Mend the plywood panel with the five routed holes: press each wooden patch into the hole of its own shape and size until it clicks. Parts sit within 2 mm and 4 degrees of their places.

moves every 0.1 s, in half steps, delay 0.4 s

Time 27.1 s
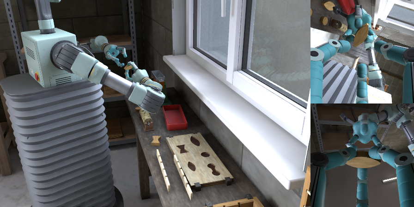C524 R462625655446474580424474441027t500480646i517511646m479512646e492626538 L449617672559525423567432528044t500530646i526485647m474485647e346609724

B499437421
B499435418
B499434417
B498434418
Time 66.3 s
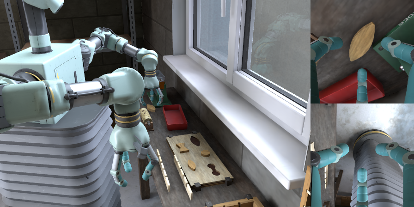C524 R482620408500600500401500510049t500467647i528516647m472516647e425552367 L489664626500600500503500600069t500542646i537479646m463479646e427579647

L498514500t500495500i496502500m504502500
Lt500495500i496502500m504502500
Lt500495500i496502500m504502500
Lt500495500i496502500m504502500
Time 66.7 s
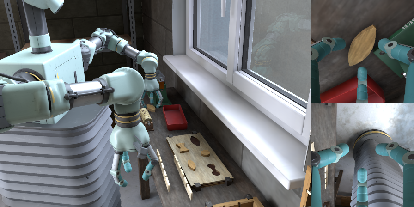C524 R482620408500600500401500510049t500467647i528516647m472516647e425552367 L489668626500600500502500600058t500536646i533481646m468481646e428580646

Lt500495500i496502500m504502500
Lt500495500i499501500m504502500
Lt500498499i497502499m503502499
Lt500496498i493505497m506504497
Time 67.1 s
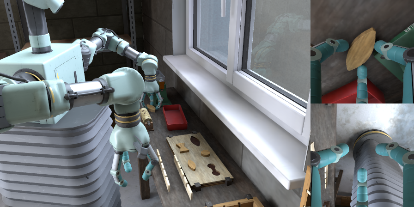C524 R482620408500600500401500510049t500467647i528516647m472516647e425552367 L489670626500600500502500600047t500530646i528484646m472484646e429580646

L498494498t500493497i488507495m510506496
L500476496t500492497
L502456492m509503497
L513438468500504498500
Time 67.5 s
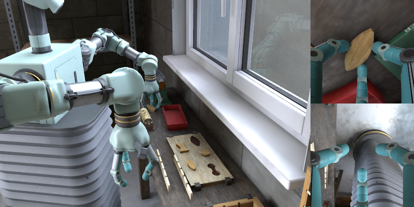C524 R482620408500600500401500510049t500467647i528516647m472516647e425552367 L489670626500600500502500600042t500526647i527484647m475485647e429580646

L524436439500506500500i489507496
L538450411500508500500
L543468395500510500500
L547484385500510500500
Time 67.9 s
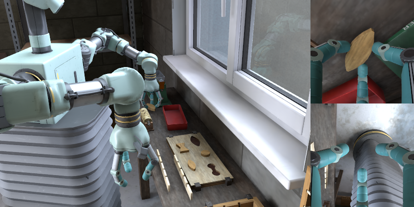C524 R482620408500600500401500510049t500467647i528516647m472516647e425552367 L489667626500600500502500600039t500526646i526485646m476487646e428580647

L549492383500510500500
L549496383500508500500
L549496383500510500500e611524453
L549496383500510498500e611518445
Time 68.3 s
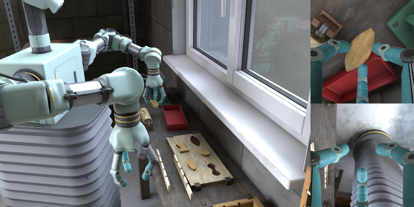C524 R482620408500600500401500510049t500467647i528516647m472516647e425552367 L495658612500600500507500600039t500525646i526485646m476487646e435581645

L549496385498510498500
L549498385498508500500m509502497
L549498385498508500500
L549498383500508500500
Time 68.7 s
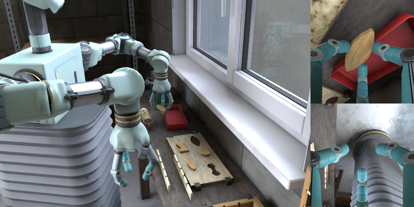C524 R482620408500600500401500510049t500467647i528516647m472516647e425552367 L504657591500600500512500599039t500525646i526485646m476487646e454587639

L549498385500510498500
L549498385500510498500
L551498387500510498500
L553502391500510500500
